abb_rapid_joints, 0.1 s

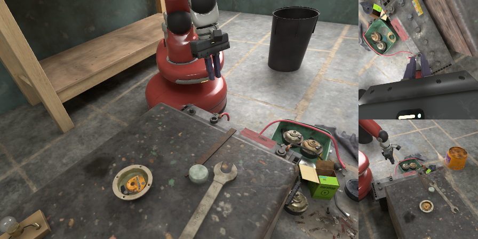R joints 8 9 17 125 4 34 -17, 473 80 454, 21 12 -97, 39 -92 -3, 13. Torso joints 73. Camera 1099 -43 818, -76 -1 -65, 7 99 -10
MoveAbsJ [7.8,8.5,17.3,124.6,4.4,34.4,-16.9], vmax, fine, tool0;
g_MoveTo 13.3;
Set_torso [73.3];

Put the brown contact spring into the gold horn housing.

MoveAbsJ [4.5,15.4,18.9,124.0,2.6,24.5,-17.3], vmax, fine, tool0;
